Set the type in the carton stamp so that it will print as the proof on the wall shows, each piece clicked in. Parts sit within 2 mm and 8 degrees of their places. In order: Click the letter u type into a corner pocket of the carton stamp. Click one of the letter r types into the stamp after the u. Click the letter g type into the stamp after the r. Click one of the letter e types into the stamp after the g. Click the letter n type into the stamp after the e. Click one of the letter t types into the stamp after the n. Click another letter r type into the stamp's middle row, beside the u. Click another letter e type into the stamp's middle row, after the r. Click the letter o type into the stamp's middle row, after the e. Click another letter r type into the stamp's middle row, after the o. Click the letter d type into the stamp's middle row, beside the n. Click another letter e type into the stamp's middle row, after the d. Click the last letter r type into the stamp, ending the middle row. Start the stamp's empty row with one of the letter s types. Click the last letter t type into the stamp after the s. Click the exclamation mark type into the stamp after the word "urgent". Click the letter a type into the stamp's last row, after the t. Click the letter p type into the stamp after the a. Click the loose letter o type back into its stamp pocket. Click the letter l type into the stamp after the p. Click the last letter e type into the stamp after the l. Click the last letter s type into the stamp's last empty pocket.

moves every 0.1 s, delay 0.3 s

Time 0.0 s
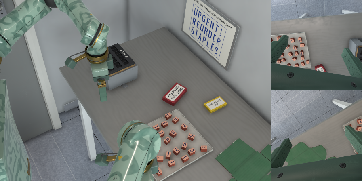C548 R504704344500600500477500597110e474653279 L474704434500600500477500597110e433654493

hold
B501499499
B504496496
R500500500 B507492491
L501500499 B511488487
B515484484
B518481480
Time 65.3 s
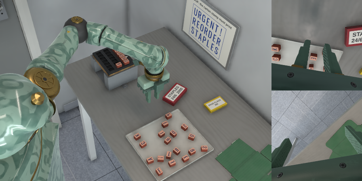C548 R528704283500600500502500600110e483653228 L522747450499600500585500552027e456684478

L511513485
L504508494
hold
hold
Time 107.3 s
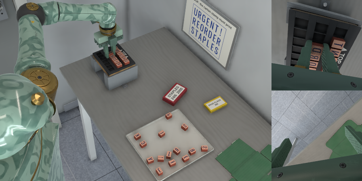C548 R528704283500600500502500600110e483653228 L474743515500600501585500553021e414667479

L498503504
L499503504
L501503504
L502503503
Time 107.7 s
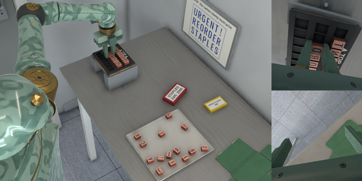C548 R528704283500600500502500600110e483653228 L474743515500600500585500553021e415667479

L503503503
L503503502
L503503501
L504503501
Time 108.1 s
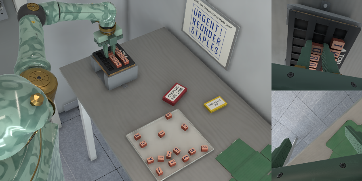C548 R528704283500600500502500600110e483653228 L474743516500600500585501553021e415668479

L505503500
L506503499
L507503498
L506503498
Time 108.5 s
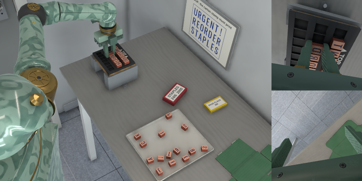C548 R528704283500600500502500600110e483653228 L474743516499600500585501553021e416668480

L504503497
L503503498500499499500
L501503498
L500503499
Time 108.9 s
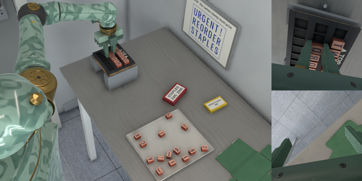C548 R528704283500600500502500600110e483653228 L474743516499600501584501554021e416667480

L499503499499500499500
L498503500
hold
L498503500500501500500
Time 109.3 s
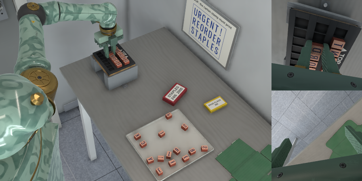C548 R528704283500600500502500600110e483653228 L474743515499600501584500554021e415667479

hold
L498503499
L498503498
L497503498
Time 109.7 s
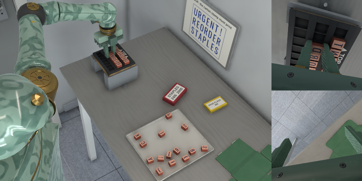C548 R528704283500600500502500600110e483653228 L474743515500600500584500554021e415667479

hold
L497503499
L497503498
L497503499
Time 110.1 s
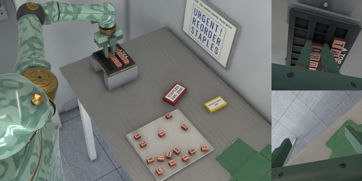C548 R528704283500600500502500600110e483653228 L474743515500600501585500553021e414667479

L496503499
L495503499
L494503500
L494503501
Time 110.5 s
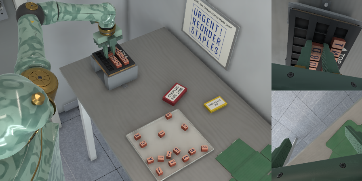C548 R528704283500600500502500600110e483653228 L474743515500600501585499553021e414667479

hold
L496504502500500501500
L497504502
L498505502500500500500
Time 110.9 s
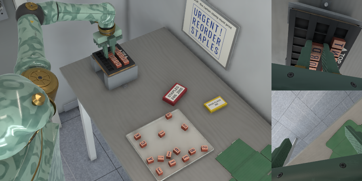C548 R528704283500600500502500600110e483653228 L474743515501600500584499554021e414667479

L499505502
hold
hold
L498504501
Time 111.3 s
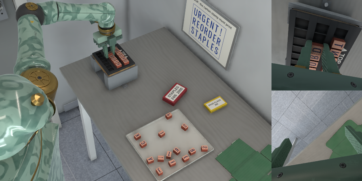C548 R528704283500600500502500600110e483653228 L473743515501600500584499554021e414667479

hold
L498503501
hold
L499503501
L501502499
L500501499
L498500500
hold
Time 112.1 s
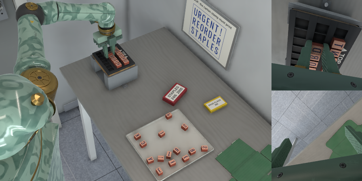C548 R528704283500600500502500600110e483653228 L473743515501600500584499554021e414667479

L498501499
L498502499
hold
L497503499
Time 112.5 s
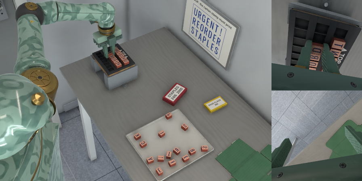C548 R528704283500600500502500600110e483653228 L473743515501600500584499554021e414667479

L496503500
L496503501
hold
L496503502
L496503503
L496503504
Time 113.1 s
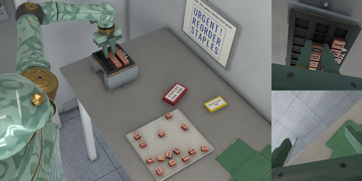C548 R528704283500600500502500600110e483653228 L473743515502600500584498554021e414667479

L497503503
L498503503
L499503503
L499503502
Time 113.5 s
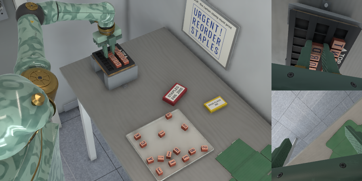C548 R528704283500600500502500600110e483653228 L473743515502600499584499554021e414667479

hold
L499503502501502500500
L500503502
L501503501
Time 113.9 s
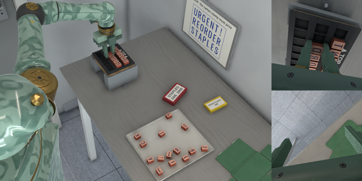C548 R528704283500600500502500600110e483653228 L473743516501600500584499554021e414667479

L501503501500498499500
L501503501500497499500
L501503500
L502503500500501500500
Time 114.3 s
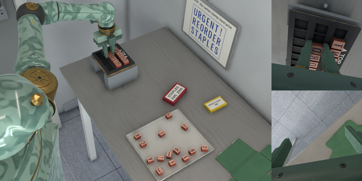C548 R528704283500600500502500600110e483653228 L473743516500600500585500553021e414667479

L502503499500502499500
L501503500500502499500
L501503500
L502503500
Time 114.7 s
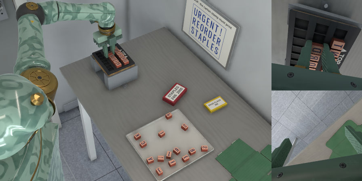C548 R528704283500600500502500600110e483653228 L473743516500600500584500554021e415667479

L502503500500497499500
L502503500500496499500
L502502500
L502502500499502499500
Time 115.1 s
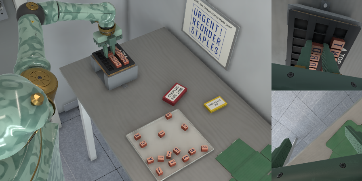C548 R528704283500600500502500600110e483653228 L473743516500600500585500552021e415667479

L503503499499504499500
L503503499500502499500
L503502500500498499500
L503502500500496499500
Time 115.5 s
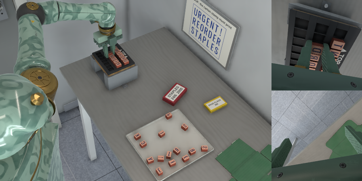C548 R528704283500600500502500600110e483653228 L473743516500600500585500553021e415667479

L503503499
L502503498500501498500
L501502498499504498500
L500502499
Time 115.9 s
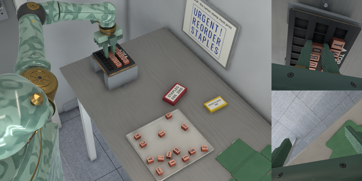C548 R528704283500600500502500600110e483653228 L474743516500600500584500555021e415667479

L500503499500499500500
L499503499500496500500
L498503499
L498502500499500499500
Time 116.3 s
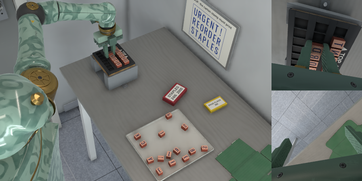C548 R528704283500600500502500600110e483653228 L474743515501600500585499552021e415666479

L498503500500503500500
L497503501500503500500
L497503502500501500500
L497503503500497500500
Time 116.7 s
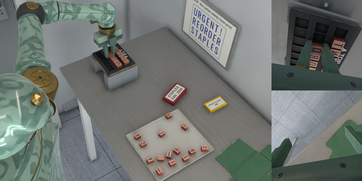C548 R528704283500600500502500600110e483653228 L474743515501600500584499554021e414666479

L498503503
L499503503
L500503503500503500500
L500503502501504500500
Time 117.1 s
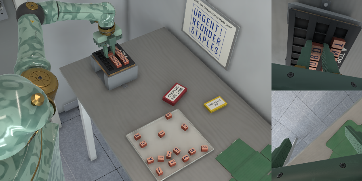C548 R528704283500600500502500600110e483653228 L474743515502600500584499554021e414666479

L500503502501502500500
L500503502501498500500
L501503501500497500500
hold
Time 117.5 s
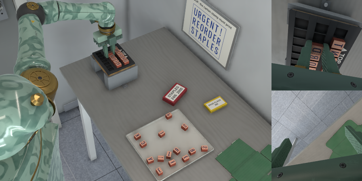C548 R528704283500600500502500600110e483653228 L473743515501600499585500553021e415666479

L501502499500502499500
L501503498500504499500
L501503497500502499500
L500503498500498499500
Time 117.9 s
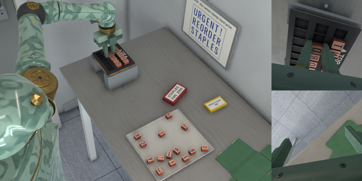C548 R528704283500600500502500600110e483653228 L473743516500600500584500555021e415666479

L500502498499496499500
hold
L499503498500501500500
L498503498500503500500
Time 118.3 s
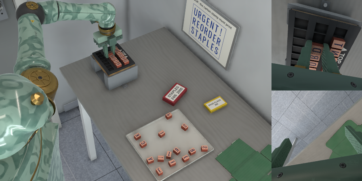C548 R528704283500600500502500600110e483653228 L474743515501600501584499554021e414666479

L498503499
L498503500499500500500
L498503501499497500500
L497503502
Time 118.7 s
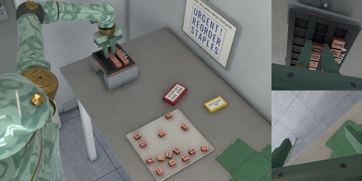C548 R528704283500600500502500600110e483653228 L474743515501600501585499553021e414666479

L497503502500500500500
L498503502500503500500
L498503503
L499503504
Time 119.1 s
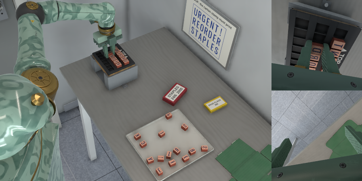C548 R528704283500600500502500600110e483653228 L473743515501600500584499555021e414666479

L499503504501498500500
L501503504501497500500
hold
L502503503501500500500
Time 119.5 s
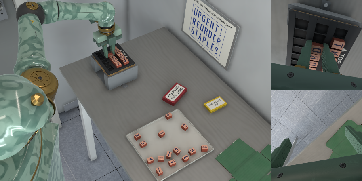C548 R528704283500600500502500600110e483653228 L473743515501600499585500553021e415666479

L502503503501503500500
L503503502
L503503501501501499500
L502503500501498499500
